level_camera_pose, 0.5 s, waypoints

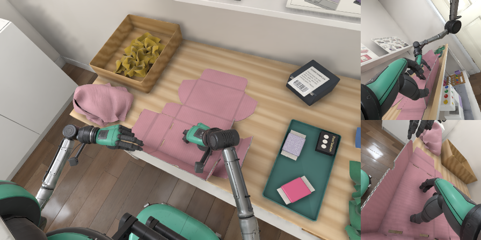R -81 759 273, 0 100 2, -79 -1 61, 79, tips 15 -1 124, 24 95 125, 6 91 125, -10 40 66, -21 39 60. L -301 696 259, 66 74 -9, -74 67 11, 46, tips 15 -16 125, 23 -77 125, 6 -78 125, -10 -40 66, -21 -39 59. Base. Camera 776, -17 88 45, 98 19 0
R480690318500600502421499561079t500500500i500500500m500500500r500500500l500500500 L425674315566574491426567511046t500500500i500500500m500500500r500500500l500500500 B500500500

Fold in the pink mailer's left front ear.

R480693318500600500420500561084t500501501m500513502l501500499 L435675324560579486424562519046i500501500m500501500r499500500
